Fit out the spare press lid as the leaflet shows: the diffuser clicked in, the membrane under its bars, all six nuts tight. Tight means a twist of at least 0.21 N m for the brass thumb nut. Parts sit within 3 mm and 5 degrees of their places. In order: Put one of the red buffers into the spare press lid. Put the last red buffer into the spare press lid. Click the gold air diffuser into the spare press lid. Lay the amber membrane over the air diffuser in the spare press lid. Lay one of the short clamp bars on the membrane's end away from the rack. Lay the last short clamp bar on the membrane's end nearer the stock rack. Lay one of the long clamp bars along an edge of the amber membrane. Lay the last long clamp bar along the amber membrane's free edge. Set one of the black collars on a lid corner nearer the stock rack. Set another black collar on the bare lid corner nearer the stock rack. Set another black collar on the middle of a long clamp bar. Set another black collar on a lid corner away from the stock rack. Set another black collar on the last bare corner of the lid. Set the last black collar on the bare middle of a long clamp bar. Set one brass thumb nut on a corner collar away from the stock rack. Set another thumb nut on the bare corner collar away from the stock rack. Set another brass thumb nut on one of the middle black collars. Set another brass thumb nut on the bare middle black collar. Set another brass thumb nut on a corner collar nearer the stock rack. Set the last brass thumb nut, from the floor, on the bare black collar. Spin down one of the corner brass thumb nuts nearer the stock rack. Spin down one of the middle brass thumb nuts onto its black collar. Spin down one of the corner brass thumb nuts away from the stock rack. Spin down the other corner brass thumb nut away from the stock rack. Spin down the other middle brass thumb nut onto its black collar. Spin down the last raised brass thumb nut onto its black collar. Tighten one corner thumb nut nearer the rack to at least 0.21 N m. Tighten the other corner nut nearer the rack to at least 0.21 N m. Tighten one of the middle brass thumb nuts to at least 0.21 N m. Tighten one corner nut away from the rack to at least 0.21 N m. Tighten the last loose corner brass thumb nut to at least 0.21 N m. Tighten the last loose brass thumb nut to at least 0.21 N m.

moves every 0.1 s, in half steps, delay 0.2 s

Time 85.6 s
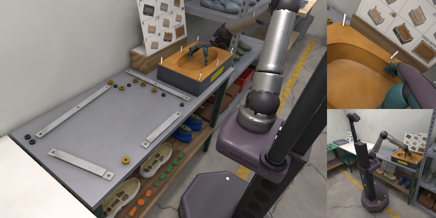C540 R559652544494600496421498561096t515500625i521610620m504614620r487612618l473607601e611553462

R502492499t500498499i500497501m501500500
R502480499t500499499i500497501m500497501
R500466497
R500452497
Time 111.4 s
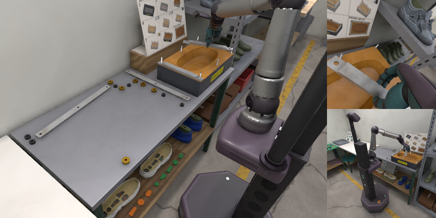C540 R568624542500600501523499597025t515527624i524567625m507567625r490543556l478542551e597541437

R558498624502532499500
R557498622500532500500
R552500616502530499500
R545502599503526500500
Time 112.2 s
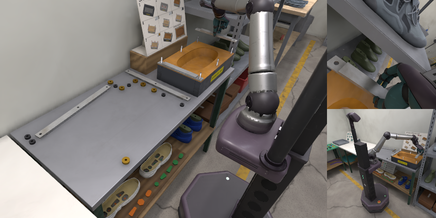C540 R587625583500600501556499583025t515527624i524567625m507567625r490543556l478542551e593559472

hold
hold
R500516494502500499500
R500534494503500497500t502518495i499491498m499490496
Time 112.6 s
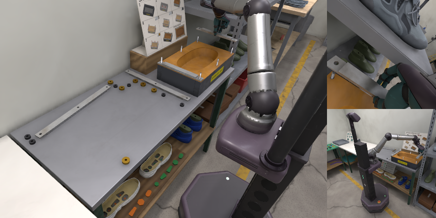C540 R588625586501600501558499581025t515527624i524567625m507567625r490543556l478542551e593562474

R500546494
R500544494t502517496i499492498m499491496
R502530496
hold
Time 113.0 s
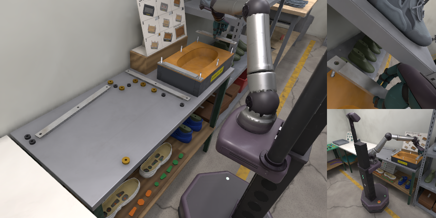C540 R588631585502600502558497581025t516527624i524567625m506567625r490543556l478542551e592562475

hold
R499498496499500498500t501517495m500492497
hold
R500496497
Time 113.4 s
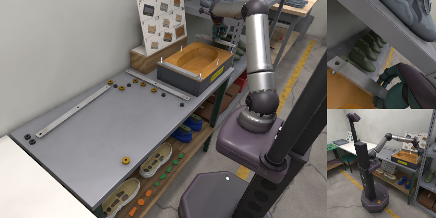C540 R588635585502600503558497581025t516527625i524567625m506566625r490543556l478542551e591563475

hold
R502496496501500502500
R503498497502498506500
R506500498502496509500e523494499
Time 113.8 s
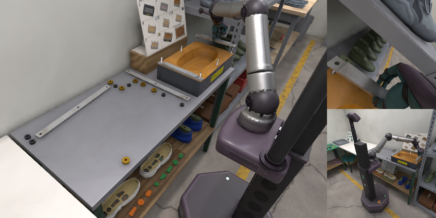C540 R588635585503600502558497581025t516527624i524567625m506566625r490543556l478542551e591563475

R506504498502496509500
R504508499
R500510497
R499510498
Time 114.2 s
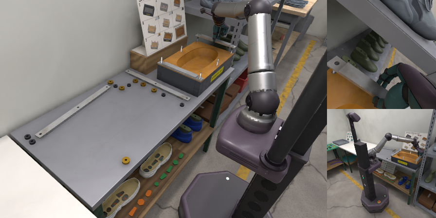C540 R589636585498600503557499582025t516527624i524567625m506566625r490543556l478542551e594562475

R500508497
R502508499
R503510497
R500510497
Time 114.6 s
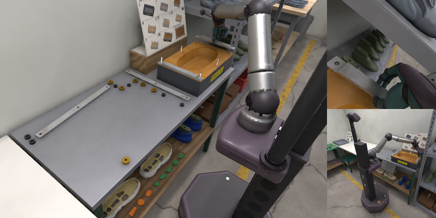C540 R589638585498600503557499582025t516527624i524567625m507566625r490543556l478542551e594562475

R500510497
R500508497
R502508499
R503508497
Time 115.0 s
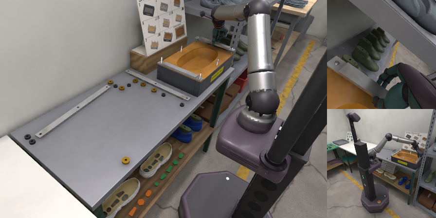C540 R589640585498600503557499582025t516527624i524567625m507566625r490543556l478542551e594563476

R503510497
R502510499
R500510497
R500510497
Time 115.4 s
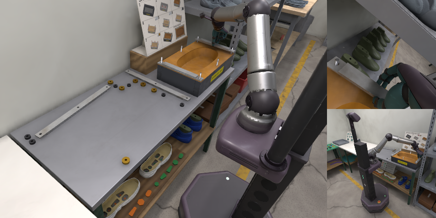C540 R589643585498600503557499582025t516526624i524567625m507566625r490543556l478542551e594563476

R502510499
R502508499
R502504499
Rt500517495m499493498
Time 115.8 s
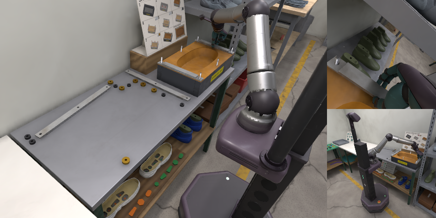C540 R589645585498600503557499582025t516526624i524567625m507566625r490543556l478542551e593564477

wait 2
Rt500509498i500496499m500496499
Rt501500500i500499500m501500500
Rt500498500i500502500m500502500
R499492496t500500499i500501500m500501500
R487476485t500499500i500503500m500503500
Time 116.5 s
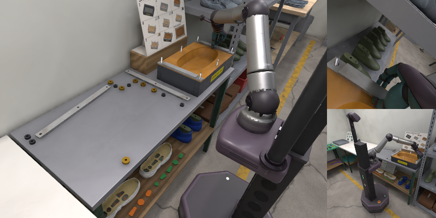C540 R589645586498600503557499582027t516524625i524567625m506567625r490543556l478542551e593564477

R473462471t500496500i500505500m500505500
R445464445t500495500i500506500m500506500r500500503l500499501
R423478421t499496500i500504500r500498506l501498505
R408490408499500498500m500502500r500496505l500499504e466460445
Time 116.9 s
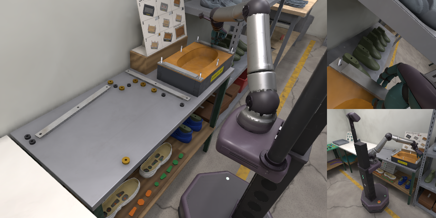C540 R586641583498600503557499582035t516522624i524572625m506571625r490543556l478542551e593562475

R403496404r500498505l501499506
R401496403r500499503
R401496403l501499503
R401494403t500501500r500500502
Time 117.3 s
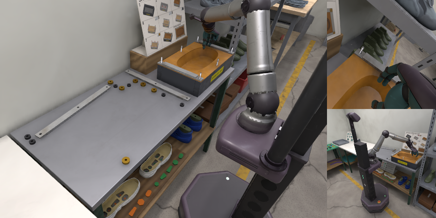C540 R570640567498600503557498582041t515519624i524574625m506574625r490540563l478540557e587555466

R403496404l500500501
R402496407e475486461
R402496407e477490467
R401496406
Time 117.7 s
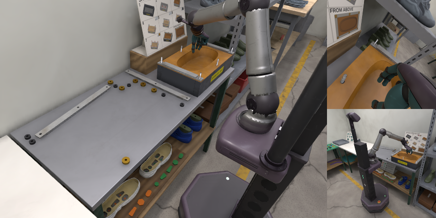C540 R552639550498600503557498582040t515519624i524574625m506574625r490540566l479539559e581550456

R400494407499500498500
R400496407
R400496407
R401496406
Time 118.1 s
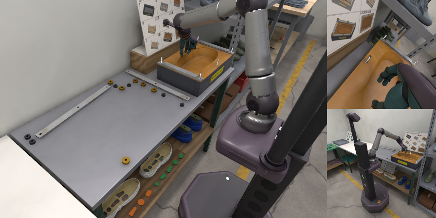C540 R534639534499600503557498582040t515519624i524574625m506574625r490540566l479539559e576549450

R402498407499500498500e463510487
R405506407499502498500
R408522410497502497500
R416552427
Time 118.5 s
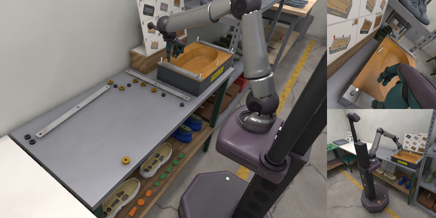C540 R516638518500600503557498582040t515519624i524574625m506574625r490540566l479539559e570549445

R428578446
R451590473
R471582491
R490556501
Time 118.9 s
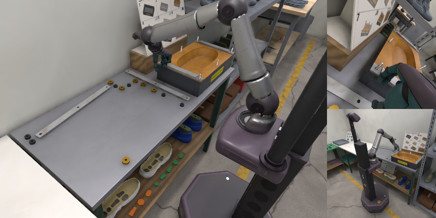C540 R501647505501600502558497582039t515519624i524574625m506573625r490540566l479539559e559554445

hold
hold
R505502503m500502500
hold
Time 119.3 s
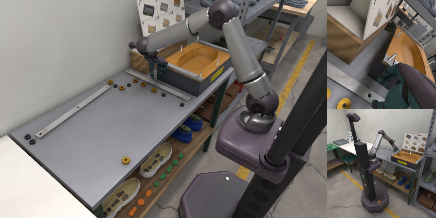C540 R499657504501600503558497582039t515519624i524574625m506573625r490540566l479539559e553559447

R505504503m500503500
R507520505
R507540505e491516518
R508562506496500501500
R509566508t500505500i500495500m500496501
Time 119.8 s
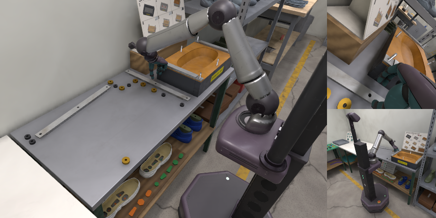C540 R498657504501600503558497582040t515519624i524574625m506575625r490540566l479539559e552560447

R511556507m500496500
R510544505t500505500i500495500m500495500
R505524503t500505500i500495500m500495500
Rt499500500i500495500m500496500
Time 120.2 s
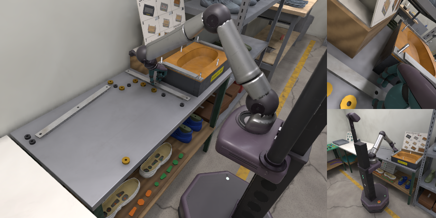C540 R499668505502600502558497582032t515523625i524571625m506569625r490540566l479539559e549564450

Ri500495500m500499500
Ri500495500m500501500
Rt501510498i499497499m500496499
Rt502519496i498494498m500492497r500500497l500500497
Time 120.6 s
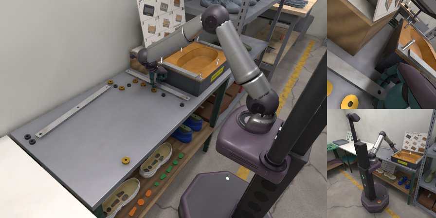C540 R499670505501600502558498582028t515523625i524565626m506566626r490540566l479539559e548565451

Rt503526492i498490496m500488495l501500497
R504500499t503524493r500500497
R502478493t503524493i499489497r500500497l501501498
R503448485502496499500l501501498
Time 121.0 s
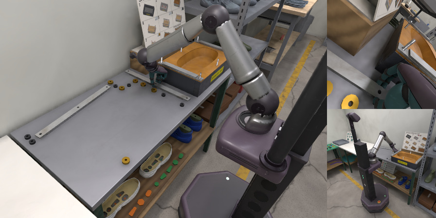C540 R499670505501600501558499582025t515525624i524565625m507565625r490540563l479539557e548565451

R509412471500484500500r500500497l500500498
R522390461500474500500t502523493r500501497l500500498
R530380456500464500500e590422452
R536380453500460500500i498488496r500501498l500501498e601426448
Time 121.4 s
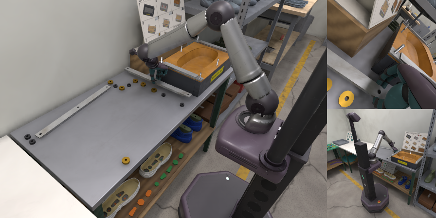C540 R500661502501600501553498585024t516526624i524565626m507565625r490540560l479540554e552561448

R539384456500458500500
R545390464500456500500
R558406488500456500500r500501499l500501499
R573426514500456500500
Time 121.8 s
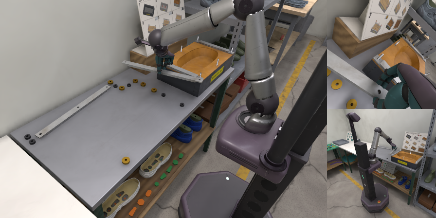C540 R506641494500600502531498595024t515525624i524565625m507565625r490541558l478541552e569547438

R588450541500456500500
R599464560500456500500r499501499
R605474568500456500500
R608478568500456500500
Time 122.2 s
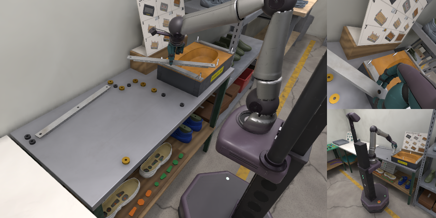C540 R518629497500600501504499600024t515525624i524565625m507565625r490542557l478542551e587540428

R604482561500458500500
R603484556500458500500
R599486552501460502500
R595486550501460502500
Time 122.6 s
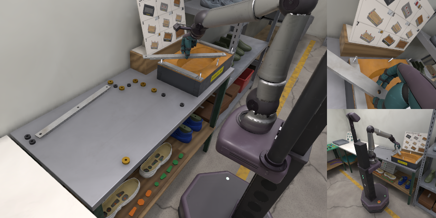C540 R537626508500600500478500598024t515525624i524565625m507565625r490543556l478542551e597538420

R593490544503460500500
R592490543502460499500
R593494539502458499500
R595494537500456500500
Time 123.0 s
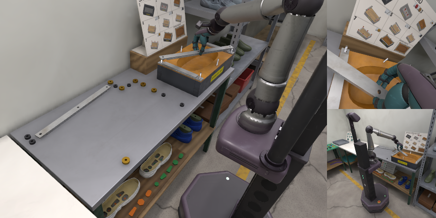C540 R553625517499600501455499590024t515525624i524565625m507565625r490543556l478542551e599538418

R595496535501456502500
R595496535501456502500
R588498533501458502500
R576504527501464502500
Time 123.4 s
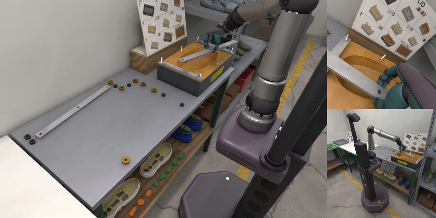C540 R570624523499600500434499575024t515525624i524565625m507565625r490543556l478542551e599538423

R555506519500474500500
R531504508500484500500
R513500502
hold
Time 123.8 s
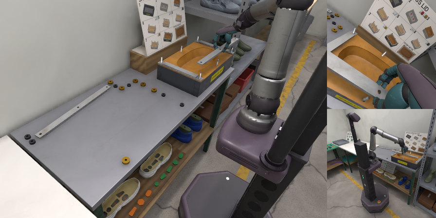C540 R582625528499600500420499560024t515525624i524565625m507565625r490543556l478542551e601540432

hold
hold
hold
R500496497
R499496496
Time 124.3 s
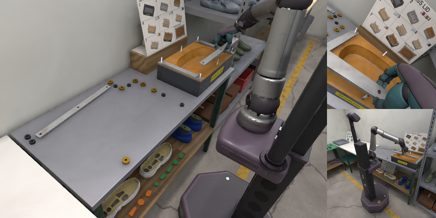C540 R583626528498600500419499559024t515525624i524565625m507565625r490543556l478542551e601540434

hold
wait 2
R500518497
R499536496499500498500t501522494i499490497m498489496
R499548496t501520494
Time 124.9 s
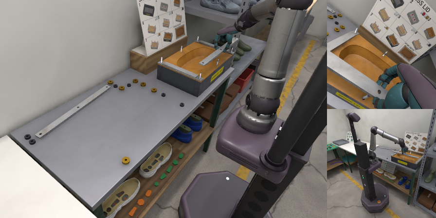C540 R583625528499600500419499559024t515525624i524565625m507565625r490543556l478542551e601540434

R499544496i499491497m499490496
R500528497t502519495
hold
R502500499500500500500i499492498m500491497
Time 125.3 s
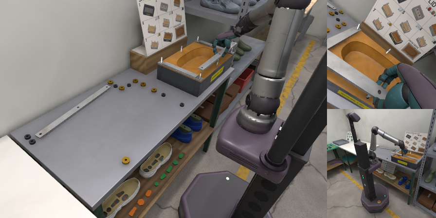C540 R583633528499600500419500559025t514525624i524565625m505565625r490543556l478542551e601541437

hold
Rt501518495
hold
R500500497502500499500
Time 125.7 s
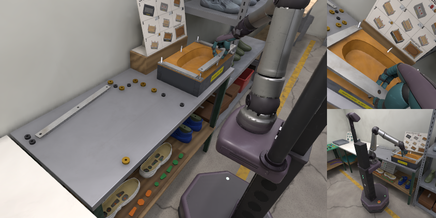C540 R583635527499600499419500559025t515525624i524565625m506565626r490543556l478542551e601541438

R499502498503500497500
R499506498503500497500
R500506497
R500510497
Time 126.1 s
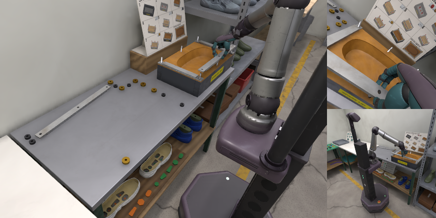C540 R583635527500600500419500559025t514525624i524565625m506565626r490543556l478542551e601541437

R502510499
R502510499
R502508499
R500508497
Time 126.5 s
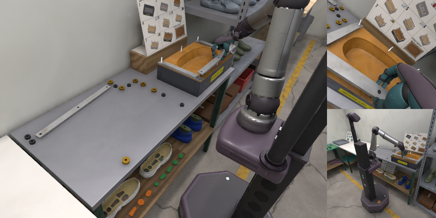C540 R582637527501600501419500559025t514525624i524565625m506565626r490543556l478542551e601541438

R500510497
R500510497
R502510499t502517496m499490496
R502510499
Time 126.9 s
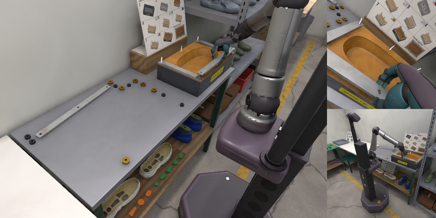C540 R582639527500600501419500559025t514525624i524565625m506565626r490543556l478542551e601541439

R502510499
R500510497
R500508497
R500508497
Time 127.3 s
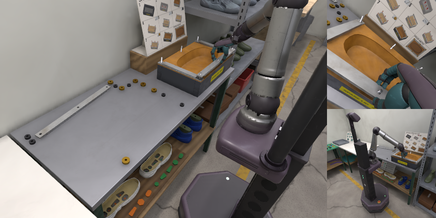C540 R583642527501600501419500559025t515525625i524565625m506565626r490543556l478542551e602542440

R502510499
R502510499
R502508499
R500504497
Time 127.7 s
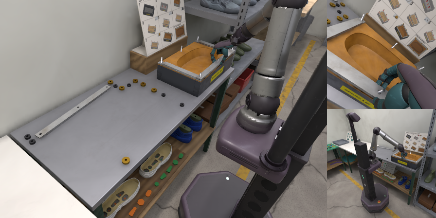C540 R582644527500600501419500559025t515525625i524565625m506565626r490543556l478542551e602542442

hold
hold
R500500497t502514497i499494498m500493497
R500498497t501505499i500498499m500498499
Rt500499500i500501500m500501500
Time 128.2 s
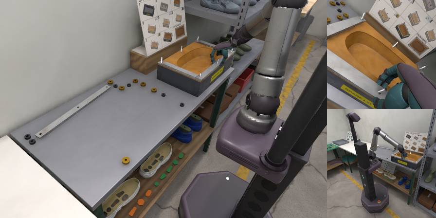C540 R583646527501600501419500559025t515525625i524565625m506565626r490543556l478542551e602542442

R500492497t500497500i500503500m500503500
R496468495t500495500i500505500m500505500
R485446492t500499500i500503500m500503500r500499502l500499501
R455444478t500496500i500506500m500506500r500499504l500500503
R421460462t501498500l501498505
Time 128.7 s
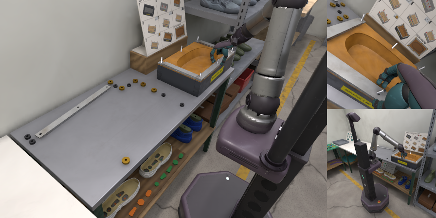C540 R582643527500600501419500559034t514521625i524570625m506570626r490543556l478542551e602542441

R396482449500498500500i499503500r500499506l500499503
R387496444l501498503
R383504442500496500500r500499504l501499503
R383506442r500500502
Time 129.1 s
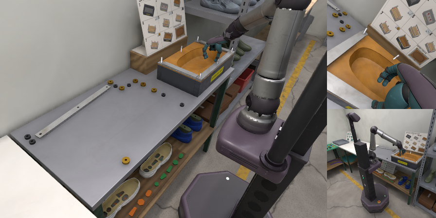C540 R568636521501600501419500558040t515519625i524574625m506574626r490541562l478540556e599540433

R384506444r500500502l500500502
R384506444501498502500
R383506442
R383506442500496503500
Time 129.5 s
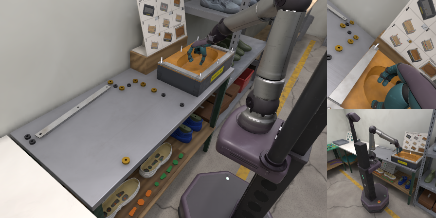C540 R547638511501600501418500557041t515519625i523574625m506575626r490540566l478539559e597539428

R382506445
R382506445
R381506444500498500500
R383506442500498500500
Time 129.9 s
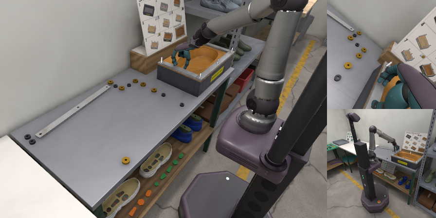C540 R526639501500600501417500556041t515519625i523574625m506575626r490540566l478539559e594539428

R384506444501498502500
R385510443500498503500
R384510444500498503500
R384512444
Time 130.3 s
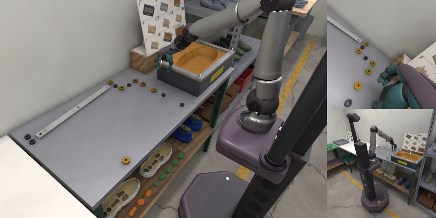C540 R505640491500600501416500555041t515519625i523574625m506575626r490540566l478539559e587540430

R384512444501496502500
R385514443
R387514444
R387514444500498500500
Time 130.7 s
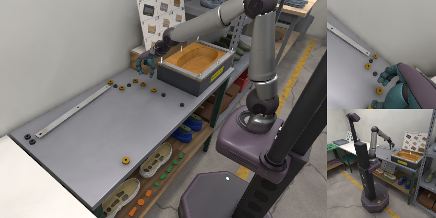C540 R484643481500600501415499553041t515519625i523574625m506575626r490540566l478539559e574543430

R385514445
R385516445500498503500
R385516445500496503500
R387516444
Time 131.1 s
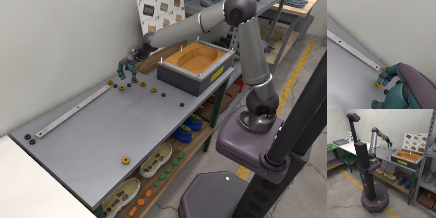C540 R463646472500600501415500552041t515519625i523574625m506575626r490540566l478539559e559549427

R385516445
R385516445501498502500
R387516444
R387516444500496503500
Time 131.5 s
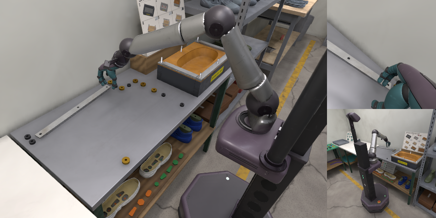C540 R442649462500600501414499551041t515519625i523574625m506575626r490540566l478539559e545558423

R388516446
R393518449
R414526458
R440532470
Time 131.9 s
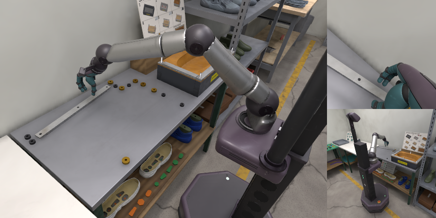C540 R421652452499600501413499549041t515519625i523574625m506575626r490540566l478539559e531572420

R469526485501498502500
hold
hold
hold
